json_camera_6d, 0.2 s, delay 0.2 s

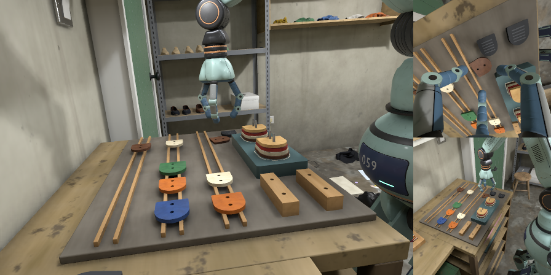R 35 -62 722, 7 96 28, 70 15 -69, 60, tips 0 -38 146, 33 19 147, -33 19 147. Base. Camera 229, -7 -96 -28
{"arm": {"position": [0.035, -0.062, 0.722], "rotation": [0.706, -0.249, 0.663, 0.704, 0.150, -0.694], "gripper": 0.060, "thumb": [0.000, -0.038, 0.146], "index": [0.033, 0.019, 0.147], "middle": [-0.033, 0.019, 0.147]}, "base": [0.000, 0.000, 0.000]}

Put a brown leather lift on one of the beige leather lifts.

{"arm": {"position": [0.039, -0.023, 0.730], "rotation": [0.707, -0.249, 0.662, 0.704, 0.150, -0.695], "gripper": 0.046, "thumb": [0.000, -0.037, 0.147], "index": [0.032, 0.018, 0.147], "middle": [-0.032, 0.019, 0.147]}, "base": [0.000, 0.000, 0.000]}
